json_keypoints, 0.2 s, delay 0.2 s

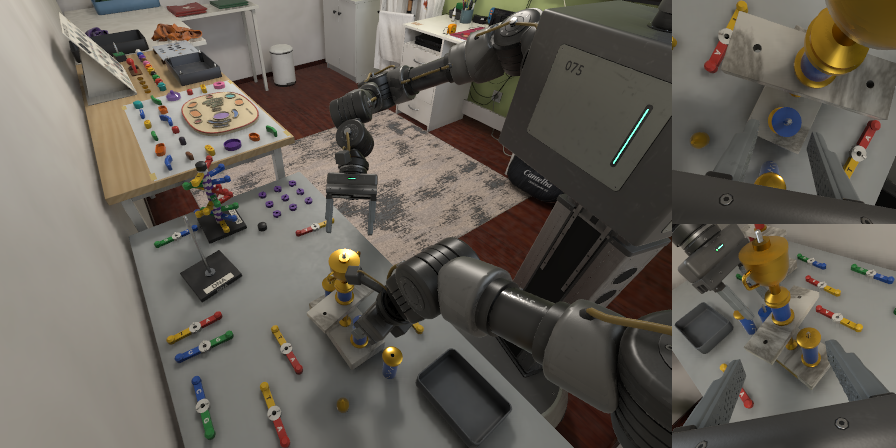R 517 -114 208, 32 75 -57, 92 -40 0, 80. L 543 70 128, 21 -35 -91, -87 -50 0, 48. Camera 687 383 727, -20 -69 -69, -95 30 -3
{"right": {"points": [477.9, -204.1, 276.7, 471.2, -94.1, 208.0, 562.7, -133.4, 208.1]}, "left": {"points": [517.9, 112.5, 237.0, 513.4, 53.1, 127.4, 572.6, 87.4, 127.7]}}

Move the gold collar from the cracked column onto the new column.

{"right": {"points": [477.8, -203.9, 276.7, 471.1, -93.9, 208.0, 562.6, -133.2, 208.1]}, "left": {"points": [486.6, 165.4, 223.8, 471.2, 100.3, 114.1, 550.4, 146.3, 113.9]}}
